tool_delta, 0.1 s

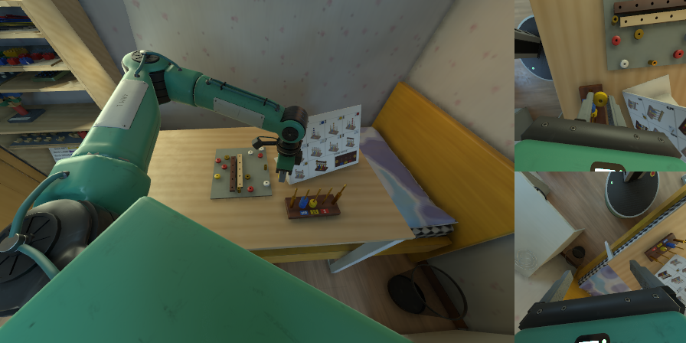R 517 194 21, 0 100 0, -89 0 45, 110. L 86 471 365, -1 100 0, 20 1 98, 26. Base. Head 27 51. Camera 658, 0 78 63, 100 0 0

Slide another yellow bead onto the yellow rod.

L446500493499499483474 B500500500 E499500
